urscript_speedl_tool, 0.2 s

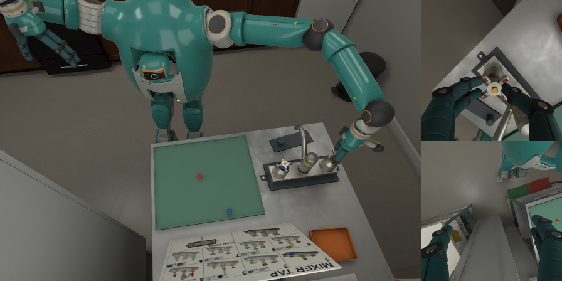R -484 488 572, 0 100 0, 99 0 -13, 126, tips 0 -75 146, 12 74 147, -12 74 147. L 431 747 377, 0 100 0, -60 0 -80, 28, tips 0 23 145, 12 -21 146, -12 -23 146. Base. Camera 877, -1 86 50, 100 1 0

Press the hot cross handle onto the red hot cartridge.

speedl(in_tool([0.000, 0.000, 0.000, 0.00, 0.00, 0.00]), a=5) # right
rq_move(0) # right
set_thumb([0.000, 0.000, 0.000]) # right
set_index([0.000, 0.000, 0.000]) # right
set_middle([0.000, 0.000, 0.000]) # right
speedl(in_tool([-0.002, 0.001, 0.027, 0.00, 0.00, 0.00]), a=5) # left
rq_move(229) # left
set_thumb([0.000, 0.000, 0.000]) # left
set_index([0.000, 0.000, 0.000]) # left
set_middle([0.000, 0.000, 0.000]) # left
set_base([0.000, 0.000, 0.00])
